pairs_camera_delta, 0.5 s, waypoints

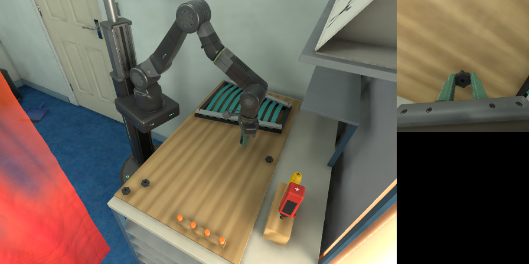R 195 40 978, -1 74 67, -8 -67 74, 28. Base. Camera 745, 1 -74 -67

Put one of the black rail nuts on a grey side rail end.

position x=+75 y=-59 z=+21 rotation rx=+0.2 ry=-24.4 rz=-21.8 grip=-28 | base forward=+0 left=+0 turn_left=+0.0
